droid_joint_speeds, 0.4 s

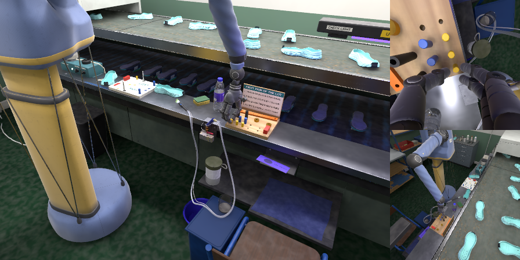R joints 57 93 -112 85 -39 7 -61, 281 -901 797, -7 3 -100, -82 57 7, 20, tips 0 -22 177, 15 21 178, -15 21 178. Torso joints 913. Base. Camera -1011 -1080 1562, 80 24 -55, 30 -96 1

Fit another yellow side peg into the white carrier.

[0.00, 0.00, 0.00, 0.00, 0.00, 0.00, 0.00, 0.95, 0.000, 0.022, -0.002, 0.000, -0.014, 0.000, 0.000, -0.013, 0.000, 0.000, 0.000, 0.000, 0.000]
